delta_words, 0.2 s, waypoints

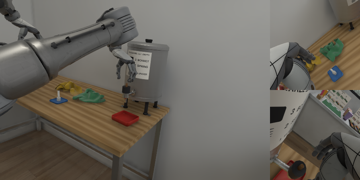R -31 189 832, 0 100 -1, 88 0 -48, 58, tips 13 14 134, 25 88 135, 6 88 135, -11 88 131. L -538 93 880, 0 100 0, -59 0 -81, 104, tips 9 10 133, 25 -112 135, 6 -113 135, -11 -113 131. Camera 1226, 3 29 96, 99 -10 0

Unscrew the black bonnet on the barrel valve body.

R left 1 down 1 away 3 cw 4 open 1t499500500i500500500m500500500r500500500 L right 0 tipaway 0
